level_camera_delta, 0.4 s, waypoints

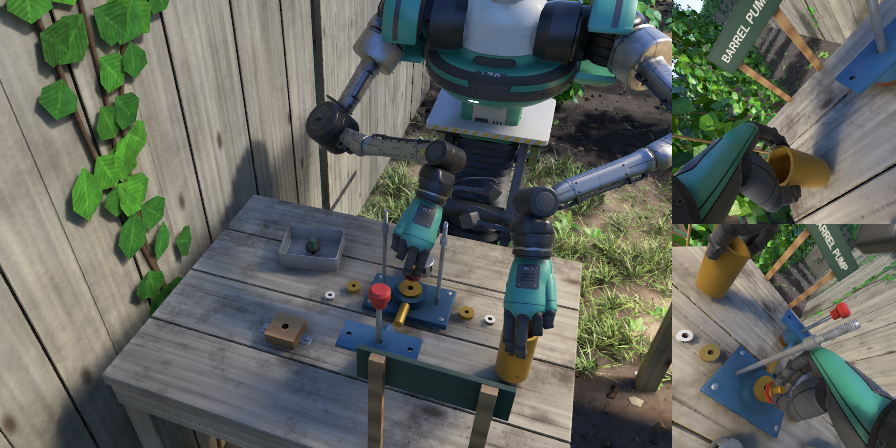R 127 744 798, -18 98 8, -35 1 -94, 5, tips 15 35 124, 24 56 126, 6 53 125, -10 43 56, -22 42 51. L 281 726 610, 18 98 -6, 36 -1 93, 49, tips 15 -13 124, 24 -78 126, 7 -77 125, -11 -43 56, -22 -41 51. Base. Camera 833, -2 62 78, 100 3 0

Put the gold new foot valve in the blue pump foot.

R496500492499500500495t502512497i498491497m500497499r500500500l501498502 L500497501499499501485t502464490i498518496m499518494r500500500l501500500 B499501500
